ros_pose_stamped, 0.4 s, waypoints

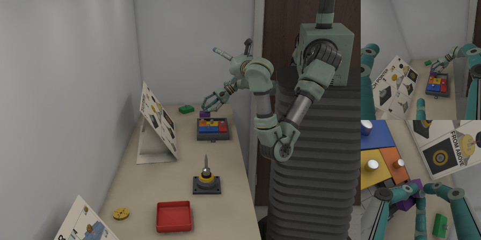R 553 -166 106, 74 37 -56, 63 -66 41, 14, tips 0 -15 146, 12 7 145, -14 8 146. L 382 206 457, 49 -87 -10, -82 -50 27, 142, tips 0 82 147, 71 -41 147, -71 -41 147. Base. Camera 249 1517 799, 23 -88 -40, -97 -24 -5
right_pose: {position: {x: 0.5529, y: -0.1658, z: 0.1055}, orientation: {x: 0.781, y: 0.413, z: 0.468, w: 0.013}}
right_gripper: {position: 0.0136}
right_thumb: {thumb_x: 0.0000, thumb_y: -0.0146, thumb_z: 0.1460}
right_index: {index_x: 0.0121, index_y: 0.0067, index_z: 0.1450}
right_middle: {middle_x: -0.0139, middle_y: 0.0079, middle_z: 0.1460}
left_pose: {position: {x: 0.3819, y: 0.2062, z: 0.4569}, orientation: {x: 0.687, y: -0.283, z: 0.526, w: 0.415}}
left_gripper: {position: 0.1421}
left_thumb: {thumb_x: 0.0000, thumb_y: 0.0820, thumb_z: 0.1466}
left_index: {index_x: 0.0711, index_y: -0.0410, index_z: 0.1465}
left_middle: {middle_x: -0.0711, middle_y: -0.0410, middle_z: 0.1465}
base: {forward: 0.0000, left: 0.0000, turn_left: 0.000}

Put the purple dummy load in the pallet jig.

right_pose: {position: {x: 0.5530, y: -0.1655, z: 0.1008}, orientation: {x: 0.774, y: 0.423, z: 0.471, w: 0.006}}
right_gripper: {position: 0.0000}
right_thumb: {thumb_x: 0.0000, thumb_y: -0.0074, thumb_z: 0.1428}
right_index: {index_x: 0.0116, index_y: 0.0058, index_z: 0.1445}
right_middle: {middle_x: -0.0069, middle_y: 0.0001, middle_z: 0.1413}
left_pose: {position: {x: 0.3817, y: 0.2060, z: 0.4571}, orientation: {x: 0.687, y: -0.283, z: 0.526, w: 0.415}}
base: {forward: 0.0001, left: -0.0001, turn_left: 0.000}
